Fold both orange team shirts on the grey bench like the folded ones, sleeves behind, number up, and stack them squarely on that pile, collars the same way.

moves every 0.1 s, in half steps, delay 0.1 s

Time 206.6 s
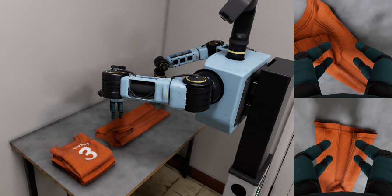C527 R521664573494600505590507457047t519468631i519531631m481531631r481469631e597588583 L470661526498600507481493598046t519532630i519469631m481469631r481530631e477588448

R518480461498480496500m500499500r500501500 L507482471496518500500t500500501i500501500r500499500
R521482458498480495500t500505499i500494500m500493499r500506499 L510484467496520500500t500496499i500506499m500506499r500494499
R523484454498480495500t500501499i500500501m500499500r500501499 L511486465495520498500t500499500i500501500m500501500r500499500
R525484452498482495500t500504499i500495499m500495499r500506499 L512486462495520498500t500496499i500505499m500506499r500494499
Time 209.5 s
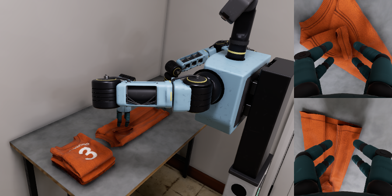C527 R531664564484598511589519459039t519472631i519527631m481527631r481473631e607588585 L480664511494598519484480597039t519527631i519473631m481473631r481527631e472587428

R494534525507526516500 L508538503519476503500
R494538520507522515500 L505540502516480502500
R494540516507518515500 L503538503513484501500
R495538513506516513500 L503538501512486501500
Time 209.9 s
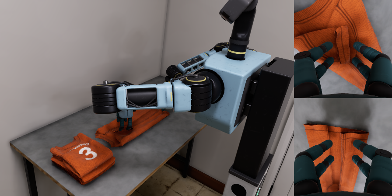C527 R529670568478596517580528448039t519472631i519527631m481527631r481473631e609590584 L481670512490596528472471591039t519527631i519473631m481473631r481527631e473591426

R497532508502512510500 L503532501509490500500
R498524505501508508500 L502526499
R495516504 L499514503504496500500
R494508505e488502499 L497506508503498501500
